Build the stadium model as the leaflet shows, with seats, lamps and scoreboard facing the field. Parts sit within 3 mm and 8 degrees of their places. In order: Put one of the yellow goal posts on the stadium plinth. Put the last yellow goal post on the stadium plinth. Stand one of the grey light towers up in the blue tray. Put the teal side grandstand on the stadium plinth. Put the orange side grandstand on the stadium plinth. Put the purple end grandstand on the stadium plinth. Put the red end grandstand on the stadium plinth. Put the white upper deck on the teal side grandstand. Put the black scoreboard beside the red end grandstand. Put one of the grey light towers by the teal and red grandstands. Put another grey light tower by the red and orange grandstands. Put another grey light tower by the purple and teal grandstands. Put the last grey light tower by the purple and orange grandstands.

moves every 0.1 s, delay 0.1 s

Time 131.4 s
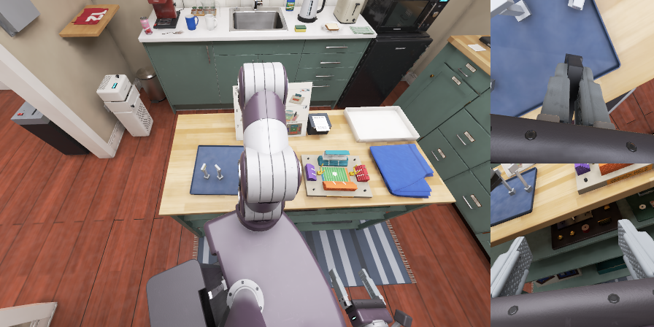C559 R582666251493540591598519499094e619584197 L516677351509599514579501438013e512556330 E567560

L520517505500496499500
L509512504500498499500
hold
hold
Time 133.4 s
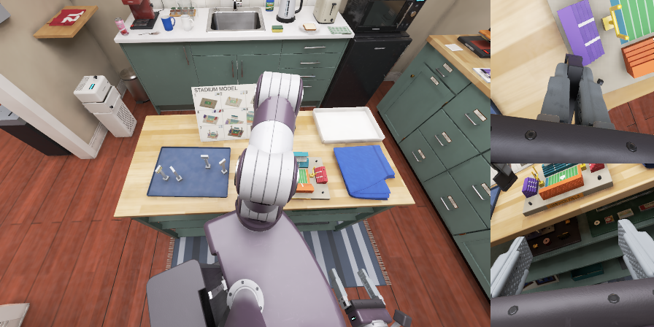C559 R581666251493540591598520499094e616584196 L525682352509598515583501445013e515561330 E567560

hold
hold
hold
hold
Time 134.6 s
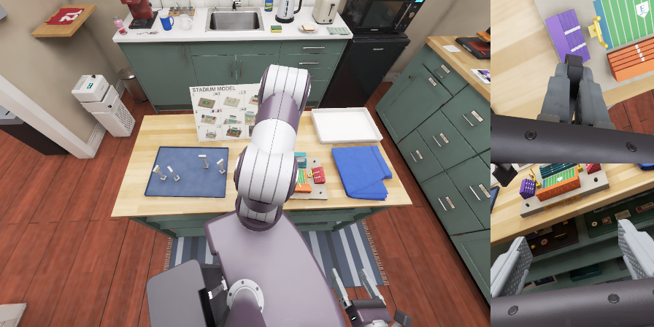C559 R583666251493540591598519499094e620584196 L530677353509598516585501448013e521558329 E567560

L552501510499489500500
L555501511500488500500
L556501511500488499500
L557500511500488499500
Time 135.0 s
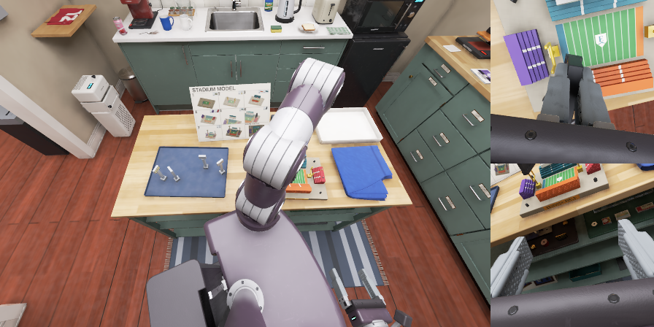C559 R582666251493540591598519499094e619584196 L551678356505598517593501463013e536557332 E567560

L557499511500488499500
L558499511501488499500
L558501511500488499500
L556502510500488499500
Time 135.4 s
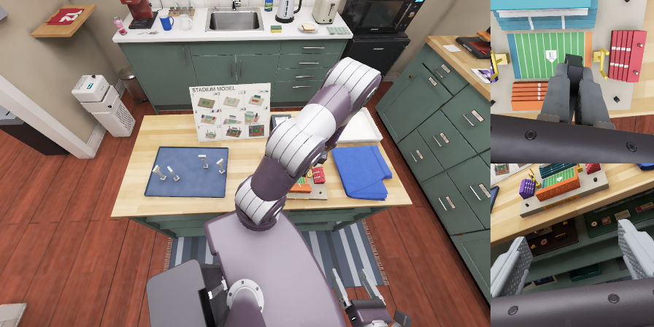C559 R582666251493540591598519499094e619584196 L574678359503598518598501479013e553559335 E567560

L554503509500488499500
L550506508500489499500
L535517506500493499500
L518525505500496499500
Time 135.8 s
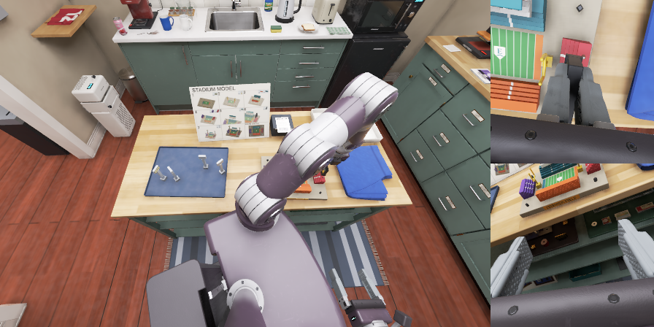C559 R582666251493540591598519499094e619584196 L595680361501598517600500496013e565566333 E567560

L506519504
L502508504500500500500
hold
hold
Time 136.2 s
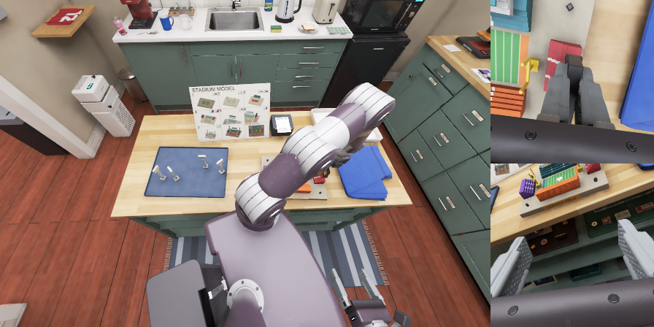C559 R582666251493540591598519499094e619584196 L597686361501598517600500498013e569572334 E567560

hold
hold
L502502502
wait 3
L502502502
L503504501501501500500
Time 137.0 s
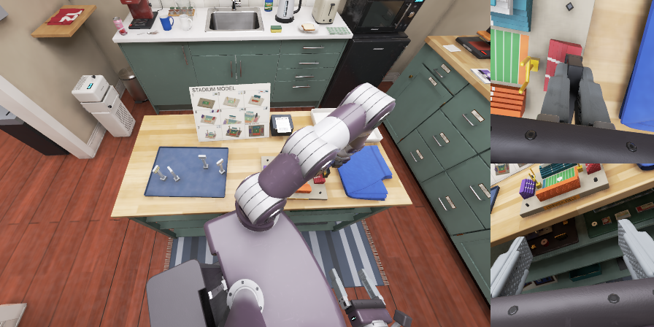C559 R582666251493540591598519499094e619584196 L598686361501598518600500498013e569573334 E567560

L503506501501502500500
L503507501
L502507502
L502506503
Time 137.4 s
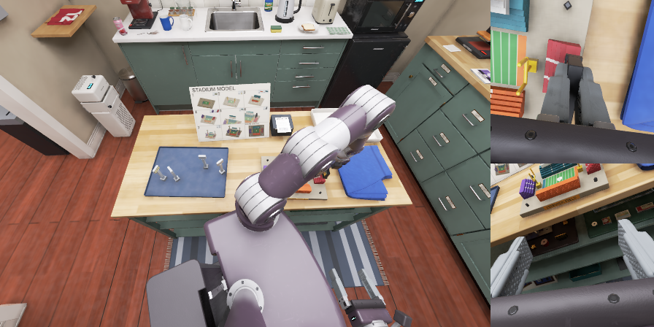C559 R582666251493540591598519499094e619584196 L598687361501598519600500496013e570574334 E567560

L502506503
L502506503
L502506502
L502506502
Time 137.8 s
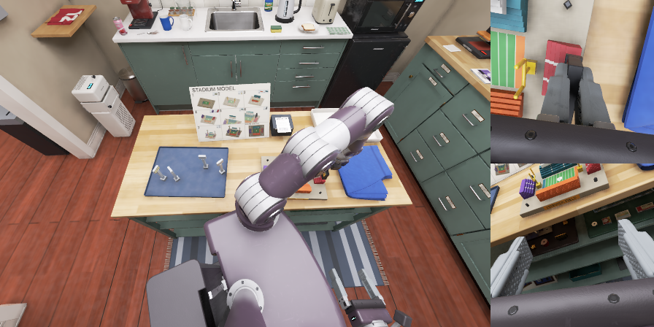C559 R582666251493540591598519499094e619584196 L598689361501598519600500496013e570575335 E567560

L502507503
L502507503
L502507503
L502508502
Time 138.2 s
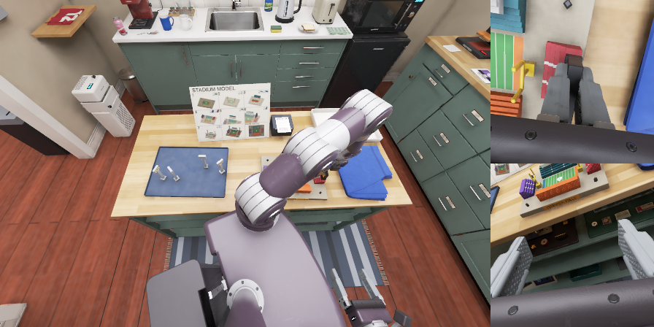C559 R582666251493540591598519499094e619584196 L598691361501598519600500496013e571577335 E567560

L502502503
hold
hold
hold
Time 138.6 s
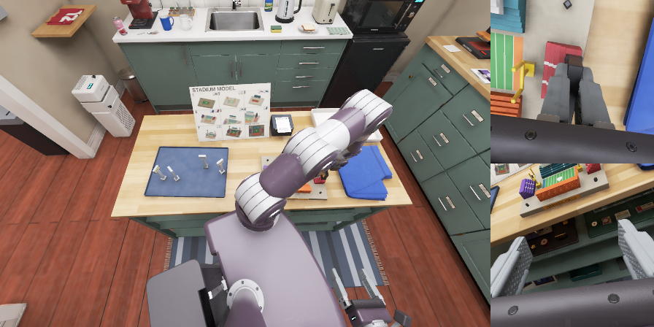C559 R582666251493540591598520499094e619584196 L598691361501598518600500496013e571577335 E567560

hold
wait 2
L502503502
hold
L502504502
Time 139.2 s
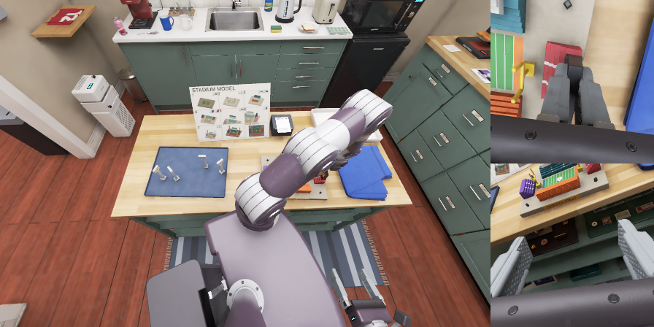C559 R582666251493540591598519499094e619584196 L598691361501598519600500496013e571577335 E567560

L502505502
L502506502
L502507502
L502508502
hold
L502502503
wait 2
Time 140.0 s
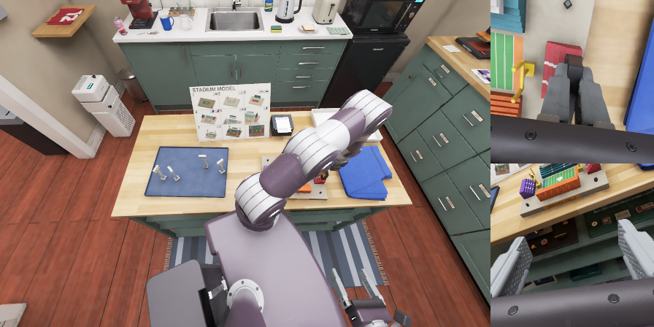C559 R582666251493540591598519499094e619584197 L598691361501598519600500496013e571577335 E567560

hold
hold
hold
L502502502500500500527
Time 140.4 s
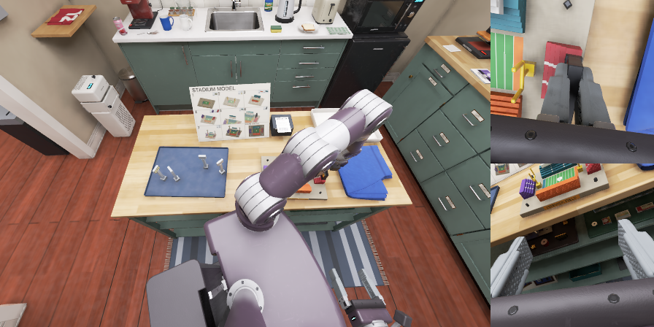C559 R582666251493540591598519499094e619584196 L598691361501598519600500496013e571577335 E567560

hold
hold
L502502503500500501500
L502499503
